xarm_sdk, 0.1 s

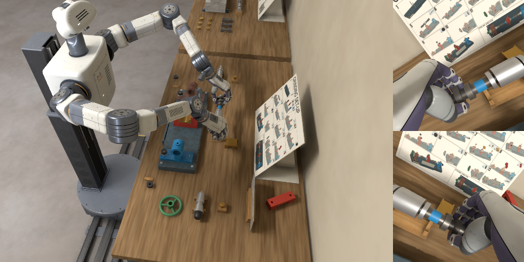R 645 -96 114, 0 18 -98, 100 0 0, 25, tips 15 25 124, 21 66 126, 4 63 125, -12 67 122, -28 61 109. L 645 98 117, 0 -17 -99, -100 1 0, 23, tips 15 -26 124, 22 -62 125, 4 -66 125, -13 -66 122, -28 -61 109. Base. Camera 691 -1041 1145, -10 67 -74, 99 14 0
right.set_servo_cartesian([645.4, -96.1, 114.5, -179.8, -10.2, 90.0])
right.set_gripper_position(219)
right.move_thumb(15.2, 24.9, 123.9)
right.move_index(21.0, 66.5, 125.6)
right.move_middle(3.6, 62.9, 125.1)
right.move_ring(-12.2, 66.8, 122.3)
right.move_little(-27.9, 61.2, 109.3)
left.set_servo_cartesian([645.5, 98.4, 116.8, -179.8, -9.7, -90.7])
left.set_gripper_position(200)
left.move_thumb(14.8, -26.2, 124.3)
left.move_index(22.2, -61.6, 124.7)
left.move_middle(3.9, -66.0, 125.3)
left.move_ring(-12.7, -66.2, 121.5)
left.move_little(-27.9, -61.4, 108.7)
base.move(0.0, 0.0, 0.0)

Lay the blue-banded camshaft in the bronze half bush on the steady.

right.set_servo_cartesian([631.4, -97.2, 170.5, -180.0, -10.1, 89.9])
right.set_gripper_position(87)
right.move_thumb(17.7, 62.8, 108.0)
right.move_index(19.9, 43.8, 117.3)
right.move_middle(4.3, 54.7, 121.8)
right.move_ring(-11.8, 58.5, 120.0)
left.set_servo_cartesian([631.2, 99.4, 171.8, -179.9, -9.9, -90.1])
left.set_gripper_position(66)
left.move_thumb(21.6, -65.4, 107.2)
left.move_index(20.2, -45.3, 118.0)
left.move_middle(4.8, -52.1, 120.1)
left.move_ring(-12.0, -58.6, 119.1)
left.move_little(-28.0, -61.1, 109.1)
base.move(0.0, 0.3, 0.0)
